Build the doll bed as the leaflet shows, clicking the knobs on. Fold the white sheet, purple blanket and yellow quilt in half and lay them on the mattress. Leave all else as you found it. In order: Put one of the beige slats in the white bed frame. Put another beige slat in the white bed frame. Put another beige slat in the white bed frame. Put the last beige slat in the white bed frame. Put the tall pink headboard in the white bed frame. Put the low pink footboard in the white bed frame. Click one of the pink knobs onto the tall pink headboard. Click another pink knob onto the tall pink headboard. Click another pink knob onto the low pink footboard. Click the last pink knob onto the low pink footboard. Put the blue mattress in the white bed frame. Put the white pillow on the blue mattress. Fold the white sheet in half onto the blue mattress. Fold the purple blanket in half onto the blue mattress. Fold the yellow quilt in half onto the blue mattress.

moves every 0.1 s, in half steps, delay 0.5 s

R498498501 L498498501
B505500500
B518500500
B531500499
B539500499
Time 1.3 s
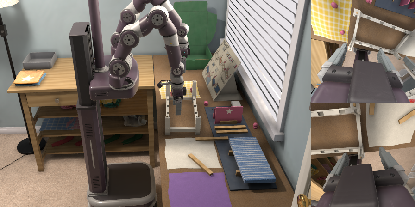C531 R517741640499600500507500400094e495618643 L530718718500600500506500400094e482612731

B538500500
R502500501 B527500500
B512500500
hold
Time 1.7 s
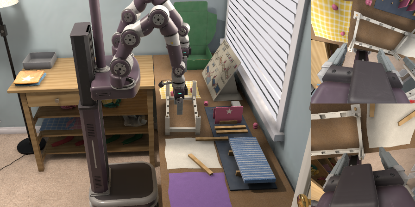C531 R521741640500600500507500400094e498618643 L534718718501600500506500400094e485612731

hold
hold
hold
hold
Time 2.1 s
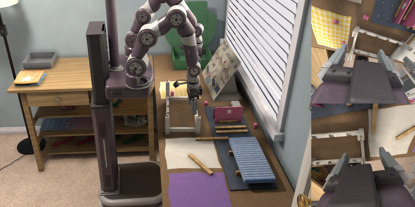C531 R538742641498600500506500400094e513618644 L551719720499600500506500400094e500612732

hold
hold
hold
hold
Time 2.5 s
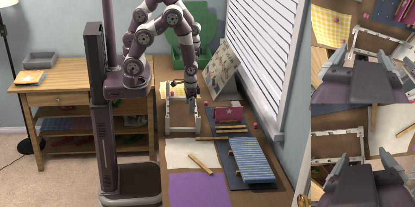C531 R535741641499600500506500400094e513618644 L548718719501600500506500400094e500611732

R500500492500504500500 L498500508500506500500
R501500480500508500494 L495500517500512500500
R501500467500514500500 L491500527500520500500
R501502457500518500493 L484500535500526500500
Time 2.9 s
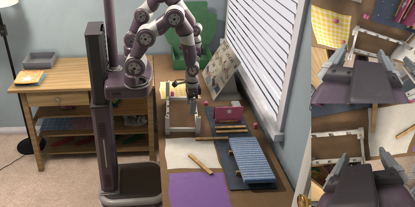C531 R536741641499600500506500400094e514618644 L549718719500600500506500400094e501612732

R501504451498522499500 L483502541500530500500
R502504447499524498495 L485502541500532500500
R502502447499524498500 L484502543500534500500
R502502447498524499496 L486502544500534500500
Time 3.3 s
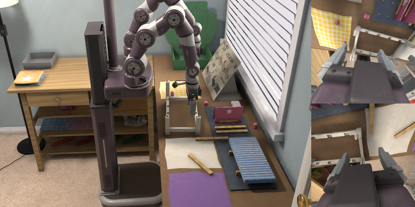C531 R536741638499600500502500400088e514619642 L548718722500600500500500400094e500611733

R503506449498522499500 L486502544502532501500
R503510451498522499497 L484502543502532501500
R502514453498524499500 L484502543502532501500
R500516454498524499497 L485500541500532500500
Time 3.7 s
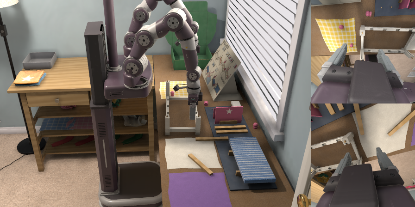C531 R537742627500600501485501401078e514620635 L545719731500600499476500403094e499610737

R502518455500522500500 L485500541500532500500
R502518455500522500497 L484502543502534501500
R502518455498524499500 L487504542502534501500
R502518455498524499497 L489506541500532500500
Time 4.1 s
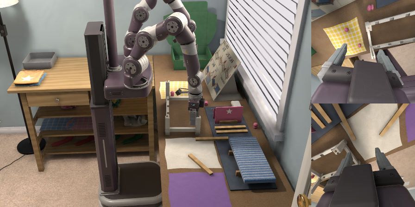C531 R538744616500600500468500405071e514622628 L542720740500600500452500412094e497609741

R502518455498522499500 L488508538500532500500
R502518455498522499497 L488510536502532501500
R501518457498522499500 L489510534502532499500
R502518455498524499497 L490512537501534498500
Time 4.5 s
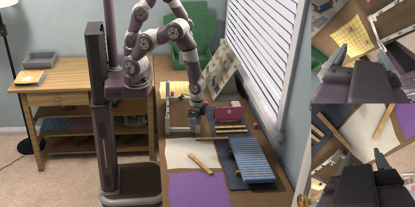C531 R538749606500600501452501412065e516627620 L540721749500600500432500427094e496609745

R504518455500524500500 L490512537500532500500
R501518457500524500497 L490512537500532500500
R501518457498522499500 L489510534500532500500
R501518457498522499500 L489510534502532501500
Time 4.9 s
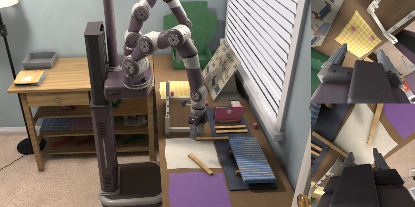C531 R539753596500600500437500422059e517632613 L538723757500600500416500446094e496609749

R502514461499520498500 L492510531502530499500
R503512466499518498497 L492508529501526498500
R500508475498512499500 L492504521500518500500
R499504487500506500500 L494502513500510500500
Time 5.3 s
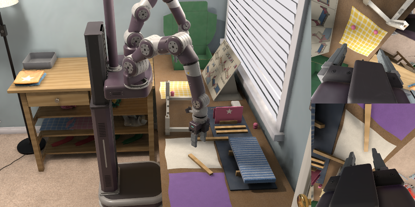C531 R540758586499600501424500435053e517638607 L536726765500600499405500469094e497610754

R499500496500504500500
hold
hold
hold
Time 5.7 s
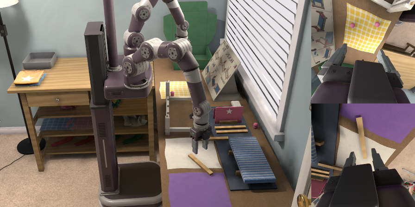C531 R541761578500600500415500447050e517643601 L534728771500600500401500490094e498612758

hold
hold
R498496501
L497498503
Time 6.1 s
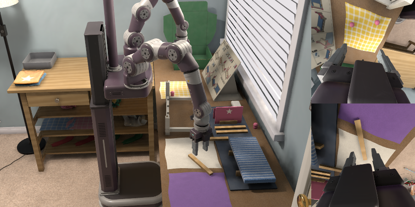C531 R541762576500600500414500449050e517644600 L534728772500600500400500493094e498612758

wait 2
R498498501
R498504501500500500503
R498514501
R499528504498500499489
R501542504
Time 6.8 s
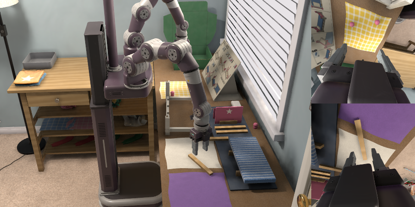C531 R541762576500600500414500448050e516644600 L534728773500600500400500493094e498612758

R501550504501502498496
R499548504
R499538504
R499524502
R499510502 L498500501
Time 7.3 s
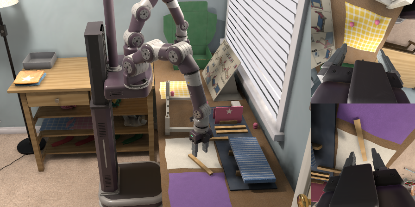C531 R541765577500600500414500448042e518647600 L534728772500600500400500493094e498612758

hold
R498498501498500499503
R498498501
R499498502500500500495
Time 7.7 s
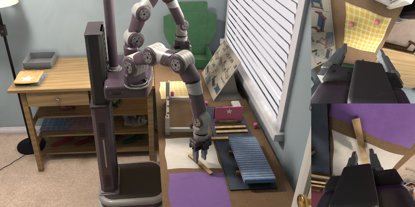C531 R541776577500600500414500449038e520656598 L534728772500600500400500493094e498612758

hold
hold
hold
R498500501
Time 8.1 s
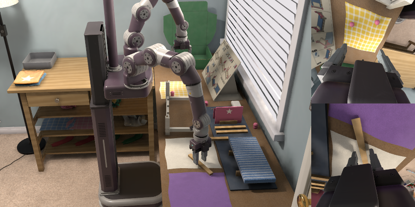C531 R541778577500600500414500449040e520657598 L534728772500600500400500493094e498612758

R498504501
R498508499
R498510499
R498510501
R498506501
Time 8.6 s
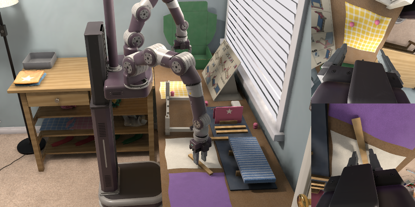C531 R541778577500600500414500449035e520657598 L534728772500600500400500493094e498612758

R499502502
hold
hold
R498498501500502500464
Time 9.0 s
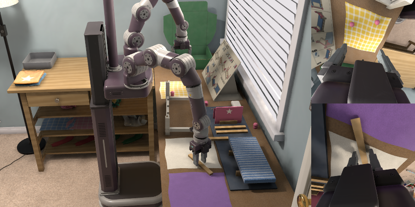C531 R541780577500600500414500449035e521659597 L534728772500600500400500493094e498612758

hold
hold
hold
hold
hold
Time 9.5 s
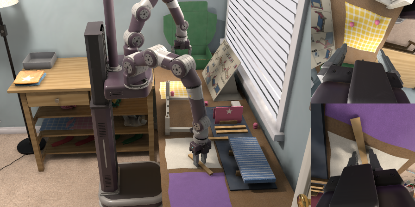C531 R541781577500600500414500449035e521660597 L534728772500600500400500493094e498612758

R498482499
R499464502500498500500
R496448515500494500500
R492436531500490500500
R488432544500484500500
R488430553500478500500
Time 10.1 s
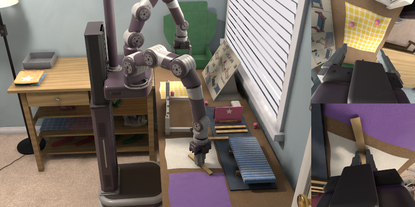C531 R541781577500600500413500450019e521660597 L534728772500600500400500493094e498612758

R486430558501476502500
R484432560501476502500
R485438562502474501500
R484446566502474501500
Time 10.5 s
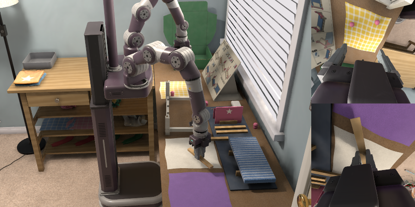C531 R540771580500600499416500446019e519650601 L534728772500600500400500493094e498612758

R484458572502474501500
R484470581502472501500
R485484587502470501500
R486490589502470501500
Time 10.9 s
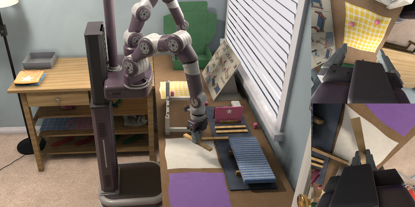C531 R538756592500600499426500433019e516635610 L534728772500600500400500493094e498612758

R484494591502470501500
R484494591502470501500
R484494591502470501500
R484494591502470501500
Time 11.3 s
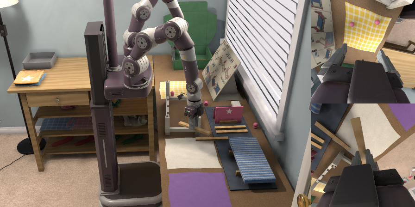C531 R535747608501600499441500419019e513625621 L534728773500600500400500493094e498612758

R485496593502470501500
R488498592502470501500
R489502592502478501500
R492504591502486501500
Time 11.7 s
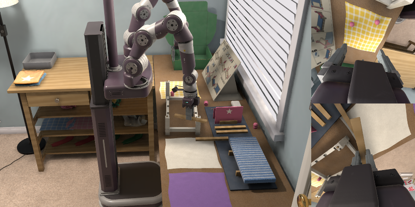C531 R532745627501600499461499408019e514621634 L534728773500600500400500493094e498612758

R491508593502490501500
R493510594502492501500
R496512592502492501500e504514568
R496512592502492499500e502518569
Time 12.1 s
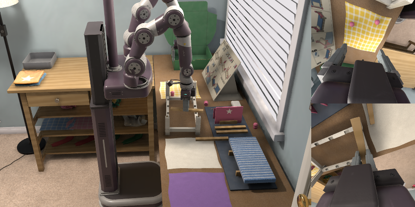C531 R529745647500600499482499402019e513620648 L534728773500600500400500493094e498612758

R496516590502494499500
R496518592504496501500
R494520590
R495524588502498501500
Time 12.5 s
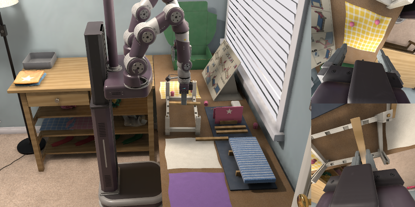C531 R528746666500600499491499400019e513621663 L534728773500600500400500493094e498612758

R495526586
R496526584
R496524576
R497520565
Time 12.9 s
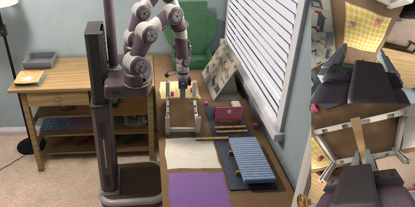C531 R529750686500600499495499400019e513625678 L534728773500600500400500493094e499612759

R498514547
R498508529
R499504512
hold
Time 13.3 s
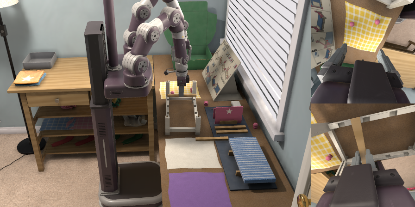C531 R528755705500600499496499400019e511633691 L534728773500600500400500493094e498612759

R498498499
hold
hold
hold
